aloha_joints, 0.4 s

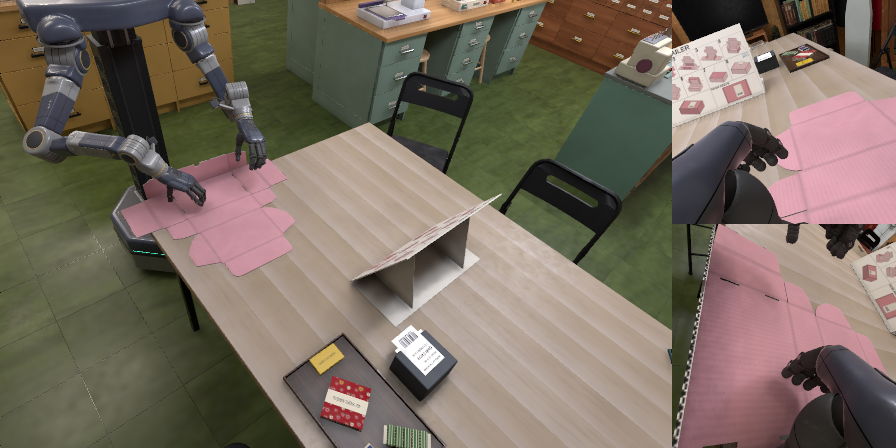R joints 38 58 -73 80 70 -65 -25, 554 -100 31, 0 0 -100, 55 84 0, 85, tips 15 -4 125, 21 97 126, 4 97 126, -12 97 122, -28 97 106. L joints 22 38 -35 97 21 -75 31, 599 108 127, 21 -33 -92, -98 -6 -20, 70, tips 15 -5 124, 21 -89 126, 4 -89 125, -12 -90 122, -28 -90 109. Torso joints 465. Base. Camera 1569 -466 992, -47 52 -71, 66 74 11
[0.376, 0.662, -0.610, 1.692, 0.358, -1.305, 0.543, 0.73, 0.015, -0.005, 0.124, 0.021, -0.089, 0.126, 0.004, -0.089, 0.125, -0.012, -0.090, 0.122, -0.028, -0.090, 0.109, 0.667, 1.017, -1.273, 1.395, 1.222, -1.130, -0.434, 0.89, 0.015, -0.004, 0.125, 0.021, 0.097, 0.126, 0.004, 0.097, 0.126, -0.012, 0.097, 0.122, -0.028, 0.097, 0.106, 0.465, 0.000, 0.000, 0.000]

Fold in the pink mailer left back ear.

[0.448, 0.660, -0.470, 1.438, 0.675, -1.066, 0.391, 0.73, 0.015, -0.005, 0.124, 0.021, -0.089, 0.126, 0.004, -0.090, 0.125, -0.012, -0.090, 0.122, -0.028, -0.091, 0.109, 0.680, 0.980, -1.322, 1.543, 0.941, -1.115, 0.028, 0.89, 0.015, -0.004, 0.125, 0.021, 0.096, 0.125, 0.004, 0.096, 0.125, -0.012, 0.097, 0.122, -0.028, 0.098, 0.106, 0.466, 0.000, 0.000, 0.000]
